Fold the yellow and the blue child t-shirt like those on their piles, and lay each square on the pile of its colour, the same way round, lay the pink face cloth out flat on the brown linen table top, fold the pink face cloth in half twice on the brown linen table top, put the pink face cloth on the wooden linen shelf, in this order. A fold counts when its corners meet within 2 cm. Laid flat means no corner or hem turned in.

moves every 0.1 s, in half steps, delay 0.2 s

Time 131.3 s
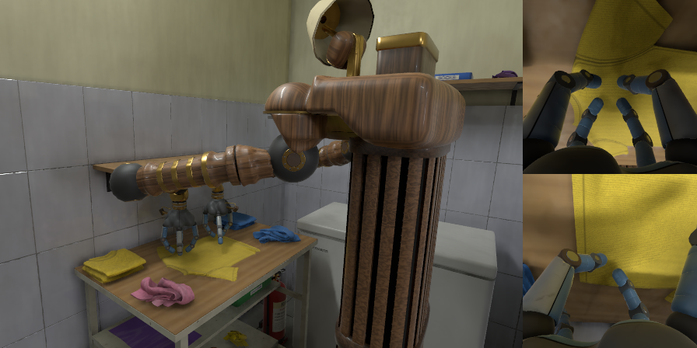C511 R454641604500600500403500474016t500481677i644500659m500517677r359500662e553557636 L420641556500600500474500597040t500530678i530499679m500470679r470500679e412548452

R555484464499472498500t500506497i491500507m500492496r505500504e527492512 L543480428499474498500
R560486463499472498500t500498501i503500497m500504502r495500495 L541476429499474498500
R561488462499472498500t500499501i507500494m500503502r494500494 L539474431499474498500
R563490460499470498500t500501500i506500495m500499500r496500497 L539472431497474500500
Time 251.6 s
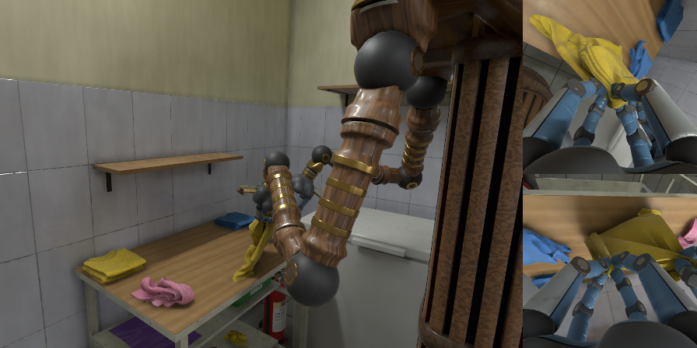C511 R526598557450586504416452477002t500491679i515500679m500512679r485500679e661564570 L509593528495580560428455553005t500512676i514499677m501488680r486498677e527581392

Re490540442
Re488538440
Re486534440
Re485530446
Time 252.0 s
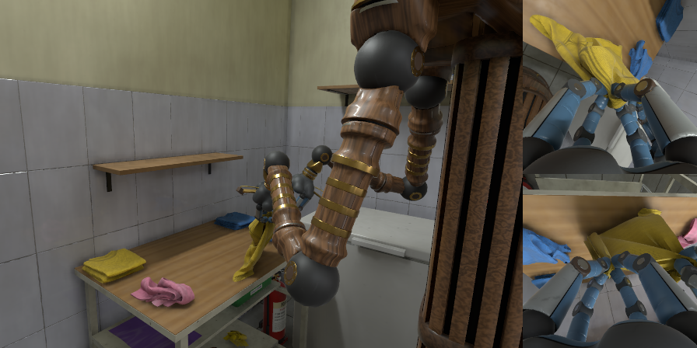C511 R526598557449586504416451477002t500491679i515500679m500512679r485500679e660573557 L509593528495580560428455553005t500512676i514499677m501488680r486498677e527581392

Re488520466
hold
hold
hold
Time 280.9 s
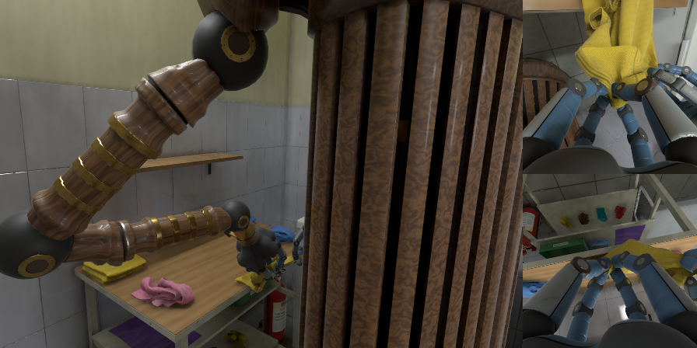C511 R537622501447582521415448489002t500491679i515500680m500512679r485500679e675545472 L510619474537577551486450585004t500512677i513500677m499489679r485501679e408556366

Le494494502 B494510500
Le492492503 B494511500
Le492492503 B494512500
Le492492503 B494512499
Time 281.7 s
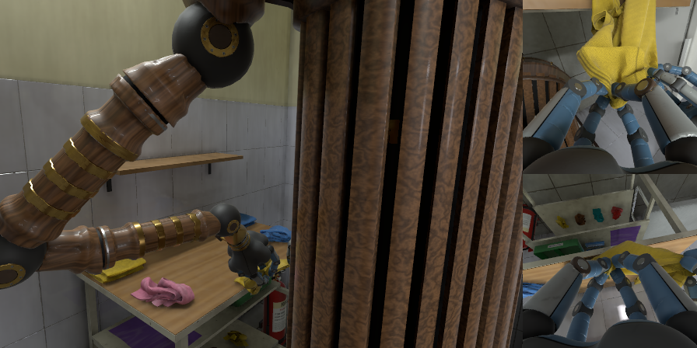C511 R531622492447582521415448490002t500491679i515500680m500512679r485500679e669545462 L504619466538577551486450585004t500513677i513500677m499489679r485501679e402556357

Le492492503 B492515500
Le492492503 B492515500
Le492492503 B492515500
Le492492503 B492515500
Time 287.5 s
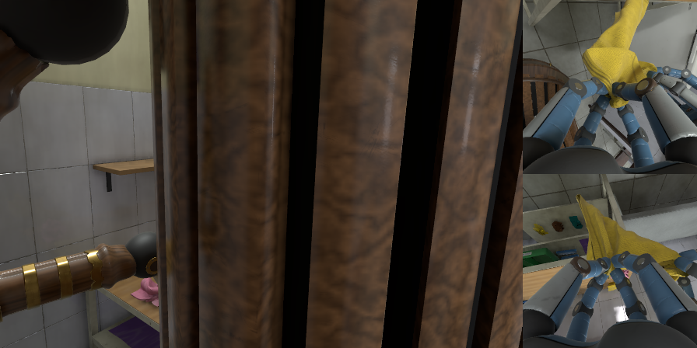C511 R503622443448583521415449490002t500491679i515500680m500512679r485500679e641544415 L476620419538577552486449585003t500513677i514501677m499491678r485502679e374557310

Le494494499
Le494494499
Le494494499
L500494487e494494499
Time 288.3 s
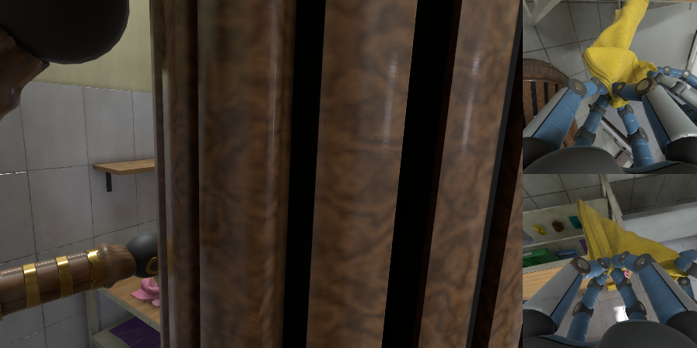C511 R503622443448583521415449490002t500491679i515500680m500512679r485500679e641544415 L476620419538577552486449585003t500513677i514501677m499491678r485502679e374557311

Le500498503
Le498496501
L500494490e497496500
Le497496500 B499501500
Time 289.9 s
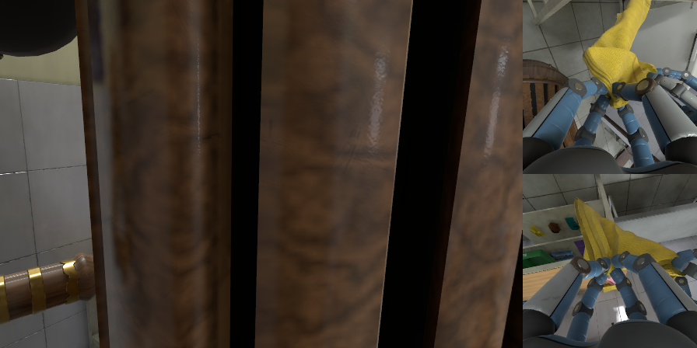C511 R498622433448583521415449490002t500491679i515500680m500512679r485500679e636544405 L471621409538576552487449585003t500513677i514501678m499491678r485502679e369557300

Le496496501 B491512500
Le496496501 B491512500
Le496496501 B490513500
Le497496500 B490513499
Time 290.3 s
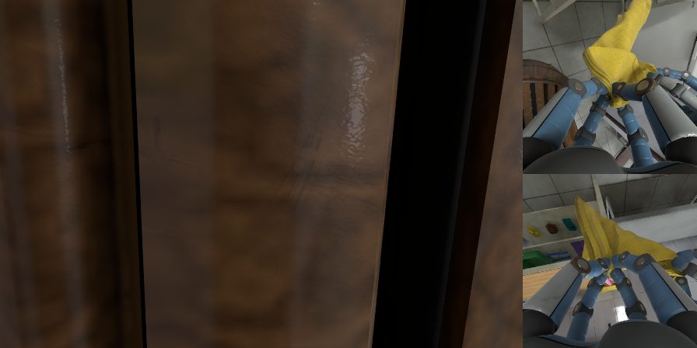C511 R495622427448583521415449490002t500491679i515500680m500512679r485500679e633544398 L468621403538576552487449585003t500513677i514501678m499491678r485502679e366557294

Le497496500 B491512499
Le496496501 B492511500
Le496496501 B492510501
Le494496499 B493509500
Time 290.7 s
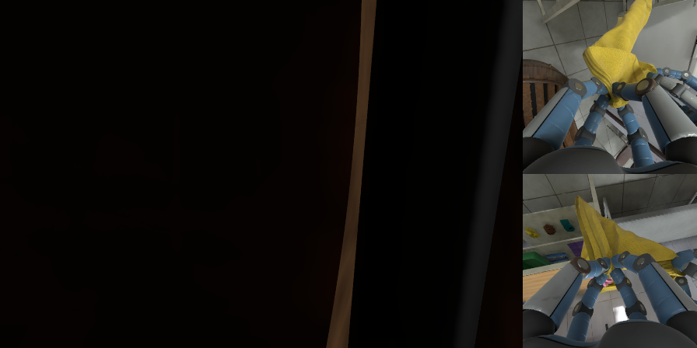C511 R492622421448583521415449490002t500491679i515500680m500512679r485500679e630544392 L465621397538576552487449585003t500513677i514501678m499491678r485502679e363557288

Le496496498 B494508500
Le496496498 B495507500
Le494496499 B496506500
Le494494499 B497505500
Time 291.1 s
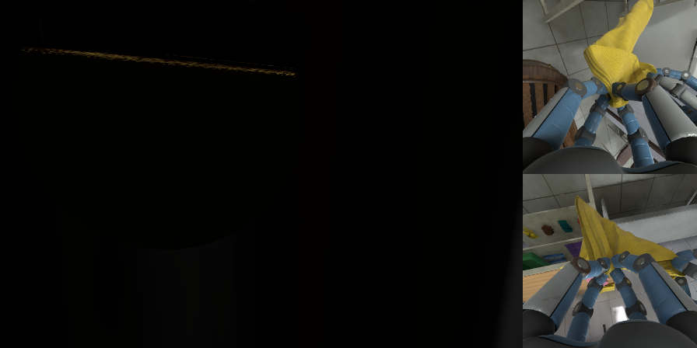C511 R490622417448583521415449490002t500491679i515500680m500512679r485500679e628544388 L463621393538576552487449585003t500513677i514502678m499491678r485502679e362557284

Le494494499 B497503500
Le494494499
Le494494499
Le495494497
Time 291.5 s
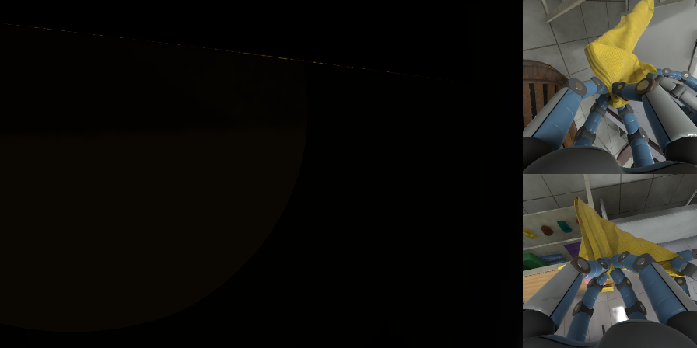C511 R489622415448583521415449490002t500491679i515500680m500512679r485500679e627544387 L462621392538576552487449585003t500513677i514502678m499491678r485502679e361557283

Le495494497
Le494494499
Le494494499
Le494494499
Le494494499
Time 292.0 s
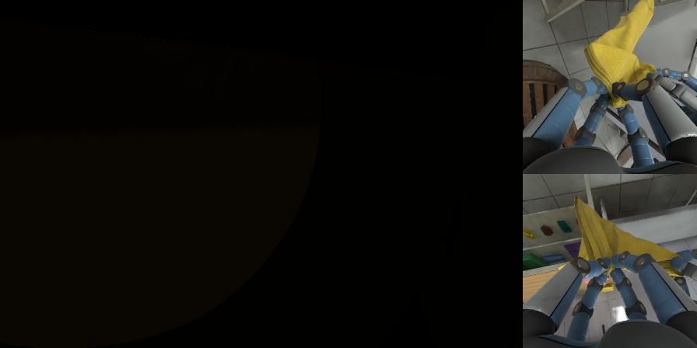C511 R489622415448583521415449490002t500491679i515500680m500512679r485500679e627544387 L462621392538576552487449585003t500513677i514502678m499491678r485502679e361557283

Le494496499
Le494496499
Le494494499
L499498496500500500500e500500503
Le500500503
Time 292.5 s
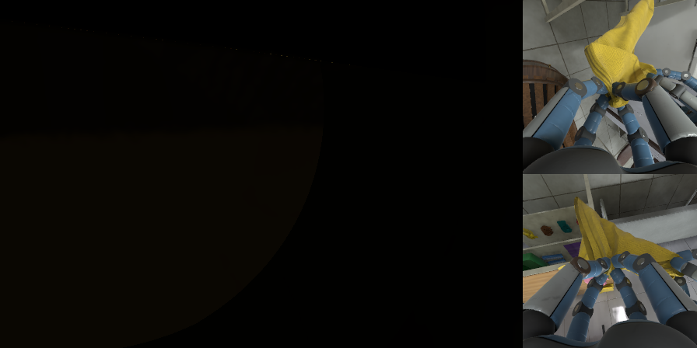C511 R489622415448583521415449490001t500491679i515500680m500512679r485500679e627544387 L462621392538576552487449585003t500513677i514502678m499491678r485502679e361557283

Le496496501
Le494494499
Le494496499
Le494496499
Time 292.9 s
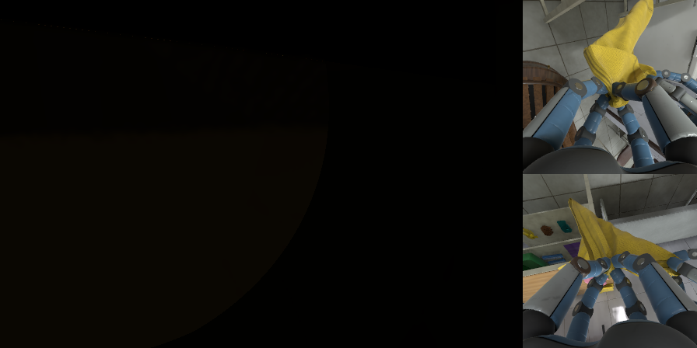C511 R489622415448583521415449490001t500491679i515500680m500512679r485500679e627544387 L462621393538576553487448584003t500513677i514502678m499491678r485502679e361558283

Le494496499
Le494496499
Le494494499
Le494494499
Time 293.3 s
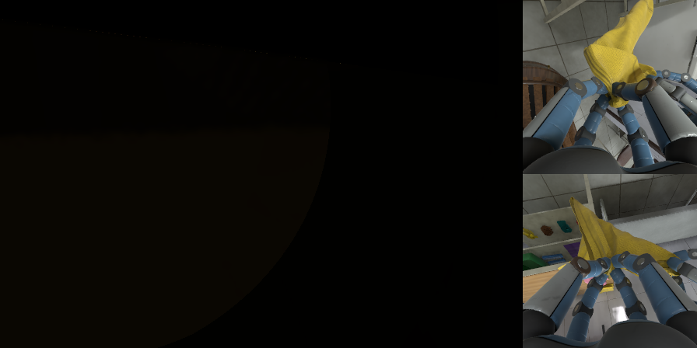C511 R489622415448583521415449490001t500491679i515500680m500512679r485500679e627544387 L462621393538576553487448584003t500513677i514502678m499491678r485502679e361558283

Le494494499
Le494494499
Le494494499
Le494494499
Le494494499
Le494494499
Le494494499
Le494494499
Le494494499
Le494494499
Le494494499
Le494494499
Le494494499
Le494494499
Le494494499
Le494494499
Le494494499
Le494494499
Le494494499
Le494494499
Le494494499
Le494494499
Le494494499
Le494494499
Le494494499
Le494494499
Le494494499
Le494494499
Le494494499
Le494494499
Le494494499
Le494494499 B499501500
Le494494499 B497502500
Le494494499 B495504500
Le494494499 B492507500
Le494494499 B491508500
Le494496499 B491508500
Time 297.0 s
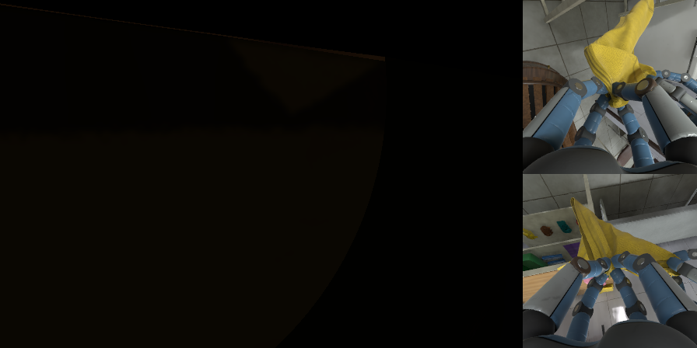C511 R489622413448583521415449490001t500491679i515500680m500512679r485500679e627544384 L462621392538576553487448584003t500513677i514502678m499491678r485502679e361558280

Le498500504 B492507500
Le499502506 B493506499
Le500500503 B496503499
Le498500501
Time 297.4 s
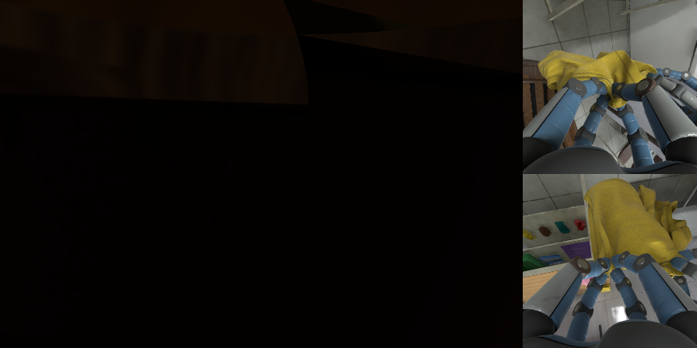C511 R487621407448583521415449490001t500491679i515500680m500512679r485500679e625544379 L460621384538576552487448585002t500513677i514501678m499491678r485501679e359557275

Le498500501
Le498500501
Le498498501
Le498498501
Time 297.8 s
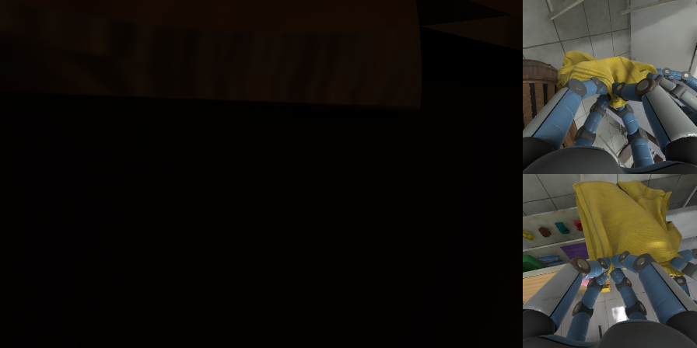C511 R487622407448583521415449490001t500491679i515500680m500512679r485500679e625544379 L460621384538576552487449585002t500513677i514501678m499491678r485501679e359557275

Le498498501
Le498498501
Le498498501
Le498498501
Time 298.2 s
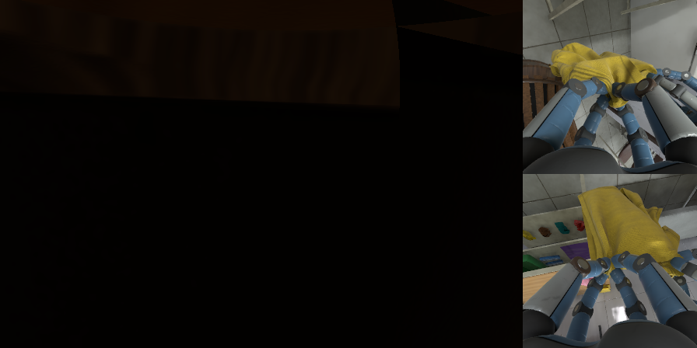C511 R487622407448583521415449490001t500491679i515500680m500512679r485500679e625544379 L460621384538576552487449585002t500513677i514501678m499491678r485501679e359557275

Le498498501
hold
hold
hold
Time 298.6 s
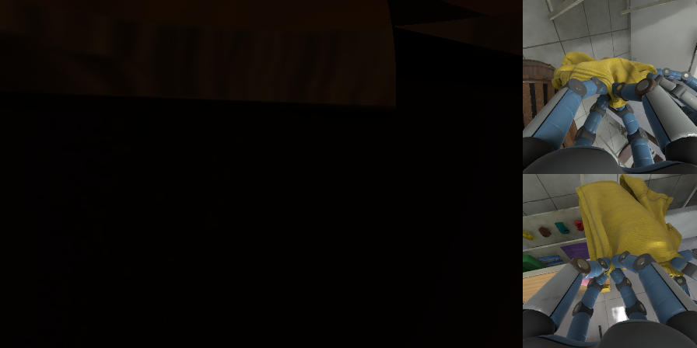C511 R487622407448583521415449490001t500491679i515500680m500512679r485500679e625544379 L460621384538576552487449585002t500513677i514501678m499491678r485501679e359557275

hold
B501497501
B503492503
B505486506
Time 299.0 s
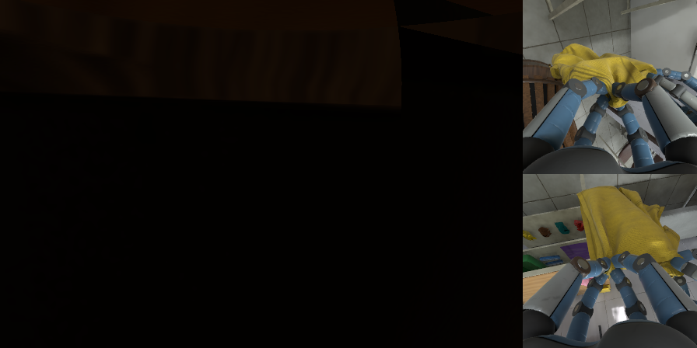C511 R487622407448583521415449490001t500491679i515500680m500512679r485500679e626544379 L460621384538576552487449585002t500513677i514501678m499491678r485501679e359557275

B507481508
B509475510
B512470511
B514465513
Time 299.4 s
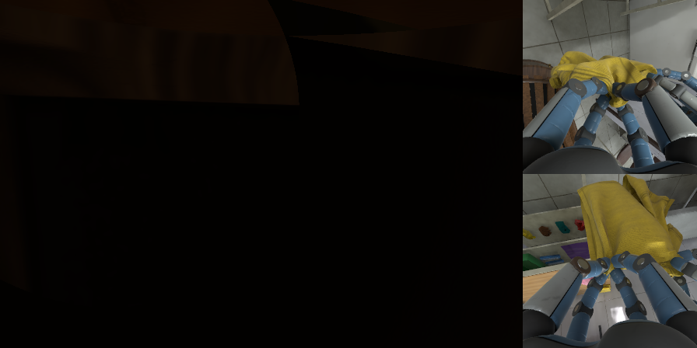C511 R490622412448583520415449488001t500491679i515500680m500512679r485500679e629544389 L463621388537576553485449584002t500513677i514501678m499491678r485501679e366557279

B515461516
B516457518
B518453519
B520448521
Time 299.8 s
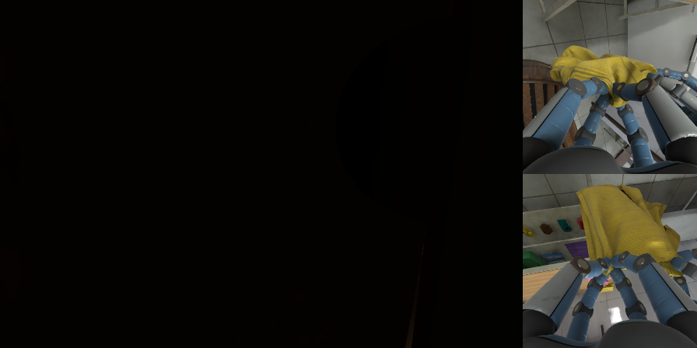C511 R496622424447583518415449485002t500491679i515500680m500512679r485500679e637544408 L471621400535576554481449584003t500513677i514501678m499491678r485501679e379557286

B522445522
B523442523
B523440524
B524438525
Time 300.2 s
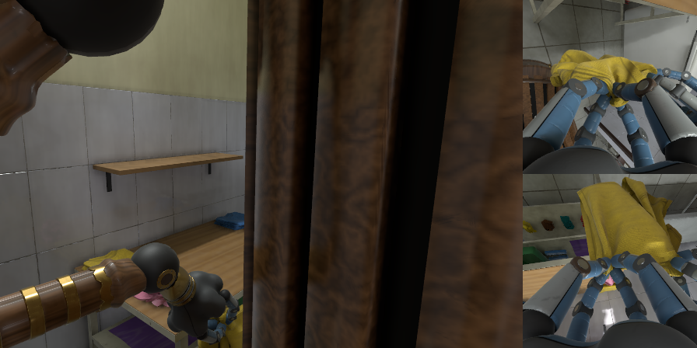C511 R505622443446583514417449479002t500491679i515501680m500512679r485500679e647544437 L481621416531576557476449582003t500513677i514501678m499491678r485501679e397557297

B525436526
B526434527
B526434527
B526434526
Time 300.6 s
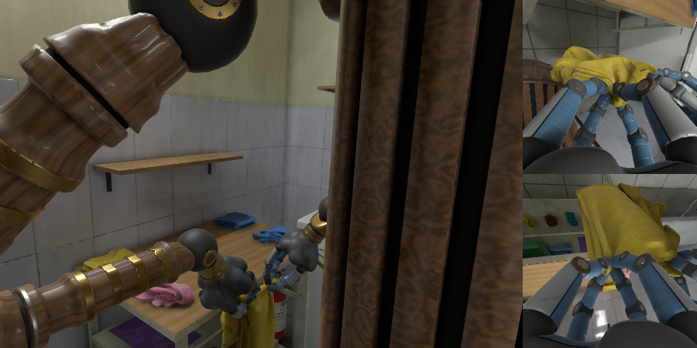C511 R514622465445583510419449473002t500491679i515501680m500512679r485500679e656544471 L492621437527576559469449580003t500513677i514501678m499491678r485501679e418557312

B526434526
B526434527
B526436526
B525437525
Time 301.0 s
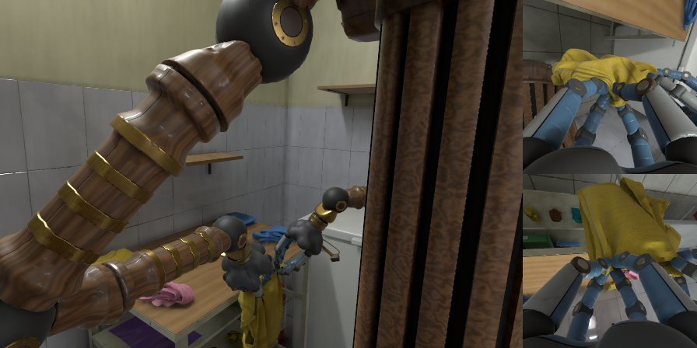C511 R521622490444583505421449466002t500491679i515501680m500512679r485500679e662544507 L502621460522576561463449578003t500513677i514501678m499491678r485501679e438557329

B524439524
B523442524
B521445522
B520448521
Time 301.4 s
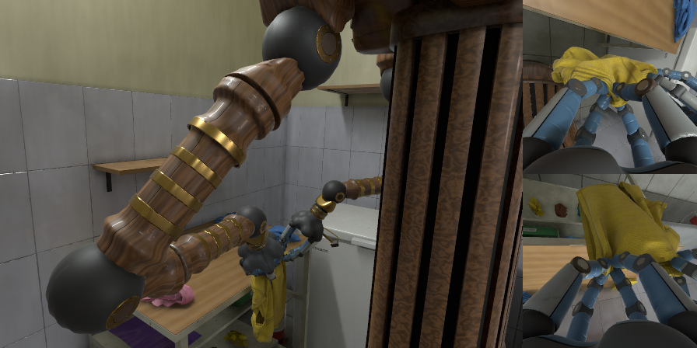C511 R526622514444583501424449460002t500491679i515501680m500512679r485500679e665544541 L509621483517576562457449574003t500513677i514501678m499491678r485501679e455557346

B519452520
B517456518
B515460516
B513465514
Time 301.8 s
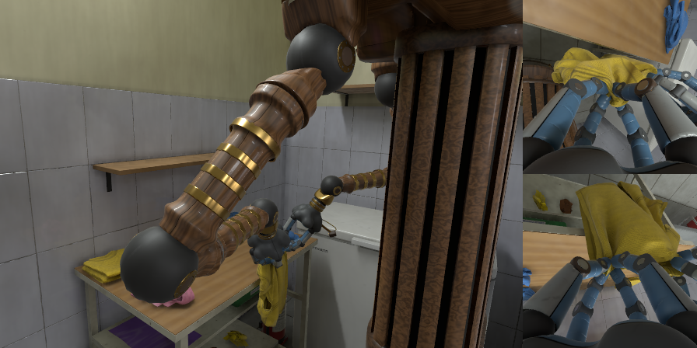C511 R528622533444583497427449456002t500491679i515501680m500512679r485500679e665544568 L513621501513576563453449572003t500513677i514501678m499491678r485501679e468557361

B512470512
B510474510
B507480508
B505486506
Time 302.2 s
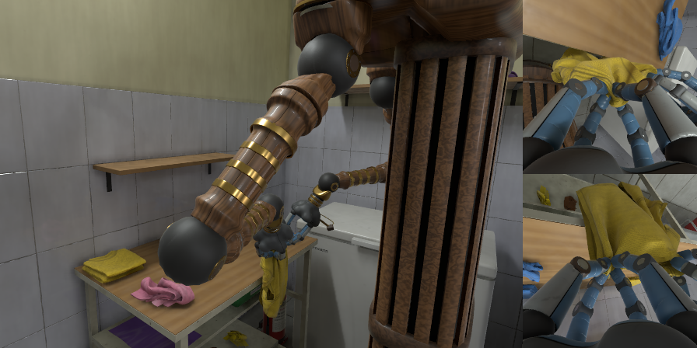C511 R529622546444583495429449453002t500491679i515501680m500512679r485500679e665544585 L516621513510576564450449570003t500513677i514501678m499491678r485501679e476557371

B503491504
hold
hold
hold
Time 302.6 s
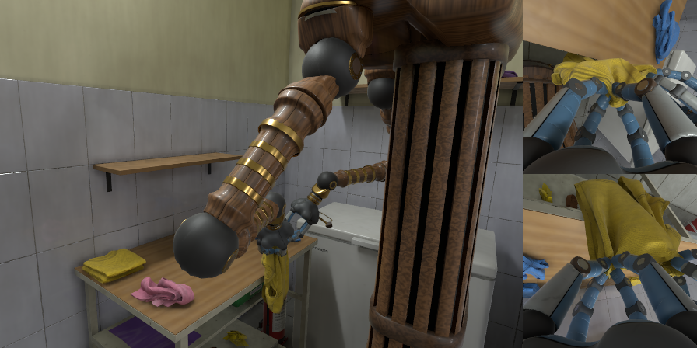C511 R529622550444583494429449451002t500491679i515501680m500512679r485500679e664544590 L517621518509576564448449569003t500513677i514501678m499491678r485501679e478557374

hold
hold
hold
hold
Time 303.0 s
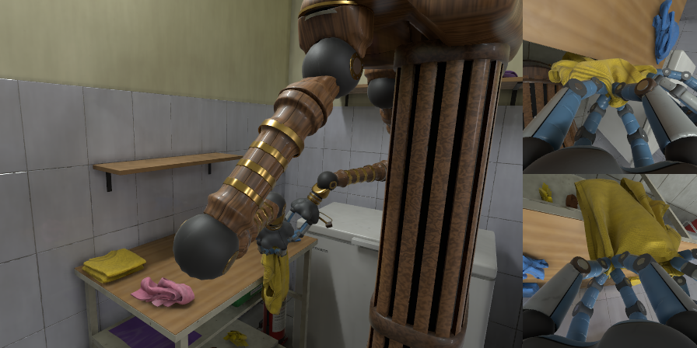C511 R529622550444583494429449451002t500491679i515501680m500512679r485500679e665544590 L516621517509576564448449569003t500513677i514501678m499491678r485501679e478557374

hold
hold
R492498503499502498500e484500512 L491498502499496498500
R483500508498504497500t500521486i469499479m500471480r529500480e470500524 L482498506498494497500t500483489i473499481m501527480r528499480
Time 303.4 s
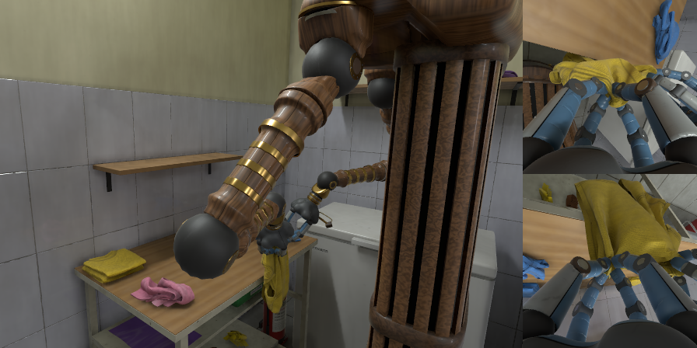C511 R529622550444583494429449451002t500491679i515501680m500512679r485500679e665544590 L516621517509576564449449569003t500513677i514501678m499491678r485501679e478557374

R479500512499504496500t500518489i473499483m500475484r525500484e463500527 L477498510498494497500t500486492i477499485m501523484r524499484
R479500512499506496500t500516490i477499485m500479486r522500486e461500525 L476498511498492497500t500489494i480499488m501519487r520499487
R477500513498506494500t500514491i479499487m500481488r520500488e466504519 L473498511496490495500t500490495i483499490m501517489r518499489
R477498513498506494500t500513493i481499489m500483490r518500490e467512510 L473498511495490497500t500492495i484499491m501516490r516499490
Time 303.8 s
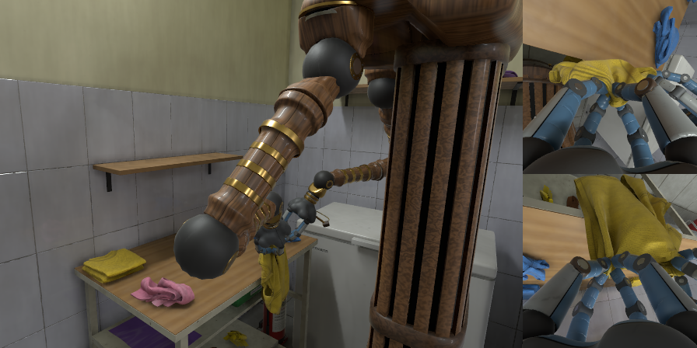C511 R526622552446584495427450454002t500491679i516501680m500512679r485500679e657544595 L512621519508577563445451567003t500513677i514501678m499491678r485501679e478558375

R476498514498508494500t500512493i482499489m500484490r517500490 L472496512495490497500t500492496i486499492m501515491r515499491
R471500515498508494500t500511494i483499490m500485491r516500491 L470496514496490495500t500493496m501514491
R471500518498508494500i484499491m500485492r515499491 L467498516496488495500i487499493m501513492r514499492
R471500518498508494500m500486492 L467498516495488497500
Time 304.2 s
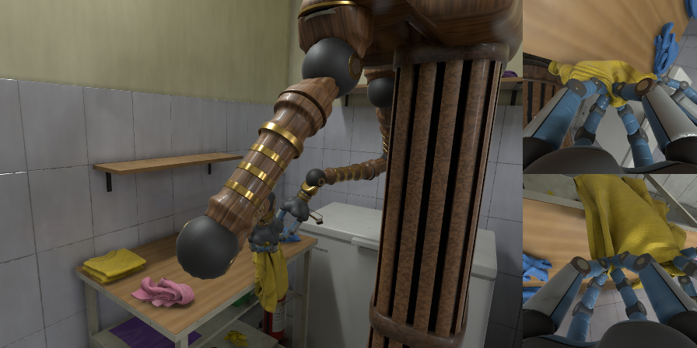C511 R520622556450586495422452459003t500491679i516501680m500513679r484501679e650547597 L506620522506579561438456565004t500513677i515501678m499490678r484501679e478560379

R469500519498508494500t500510494r515499492 L465496517495488497500t500494497r513499493
R468500520498508494500i485499491r514499492 L465496517495488494500i488500494m501512493
R468498520498508494500m500487492e467526488 L464498519495488494500
R468498520499506496500i485499492e471530482 L462498520493488495500
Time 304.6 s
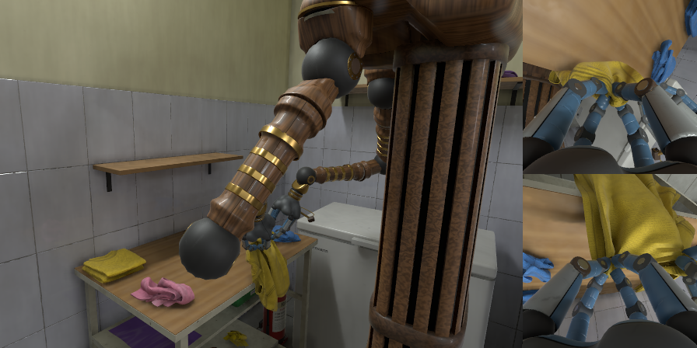C511 R513623560454589496417456465003t500491679i516501680m500513679r484501680e642550598 L498620527504581558431461560004t500513677i515501678m499490679r484501679e478563384

R467500523499504498500t500510495m500487493 L462498523495488497500
R467502526499504498500 L463498524499492498500
R465500527499504498500 L461496525500494500500
R463498524500504500500 L460496527498496501500
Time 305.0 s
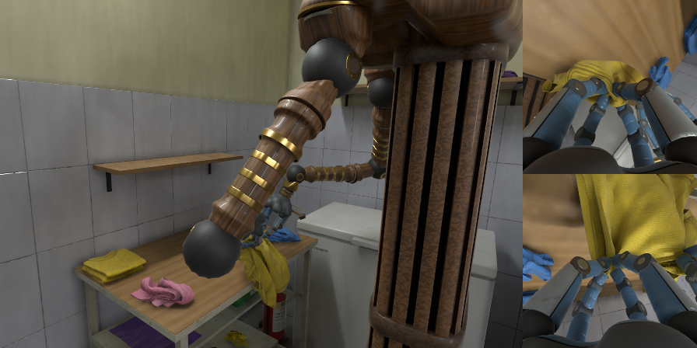C511 R506623565457590496415458469003t500491679i516501680m500513679r484501679e635554597 L490620532503584555424466556004t500513677i515501679m499490679r484501679e478565390

R463500524500504500500 L459498525r513499493
R463500527502506499500 L459498525500498500500
R463500527 L460498527500496500500
R463500527500504500500 L457498526e492502535
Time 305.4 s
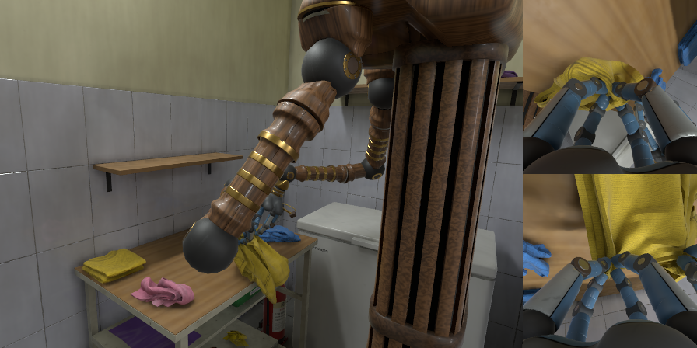C511 R497623571458591497413458473003t500491679i516501680m500513679r484501679e627556598 L480620538502584554423467555004t500513677i515501679m499490679r484501679e476566397

R463500527499504498500 L457496526498498501500e489500534
R463500527499504498500 L457496529
R461500528500504500500 L457498529501498502500
R461500528500506500500 L456498528500496503500
